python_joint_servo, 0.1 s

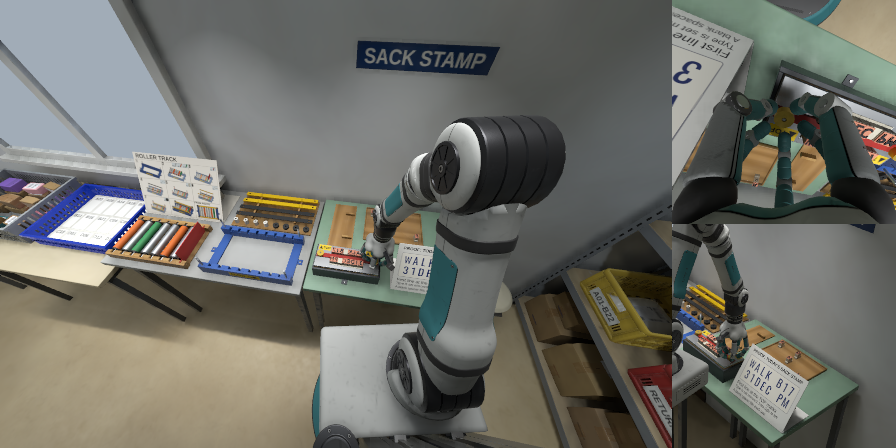R joints -3 20 132 0 28 -43, 440 18 103, -1 0 -100, 70 71 0, 36, tips 0 -26 146, 24 -8 146, 16 20 146, -15 21 146, -25 -7 146. Torso joints 730. Base. Camera 20 184 851, 62 -2 -78, -3 -100 0
arm.servo_j([-0.045, 0.349, 2.310, 0.004, 0.486, -0.748])
arm.gripper.move(0.036)
arm.move_thumb(0.000, -0.026, 0.146)
arm.move_index(0.024, -0.008, 0.146)
arm.move_middle(0.016, 0.020, 0.146)
arm.move_ring(-0.015, 0.021, 0.146)
arm.move_little(-0.025, -0.007, 0.146)
torso.move(0.730)
base.move(0.000, 0.000, 0.000)

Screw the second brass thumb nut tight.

arm.servo_j([-0.045, 0.181, 2.354, 0.003, 0.608, -0.747])
arm.gripper.move(0.048)
arm.move_thumb(0.000, -0.032, 0.146)
arm.move_index(0.031, -0.010, 0.146)
arm.move_middle(0.019, 0.026, 0.146)
arm.move_ring(-0.019, 0.026, 0.146)
arm.move_little(-0.030, -0.010, 0.146)
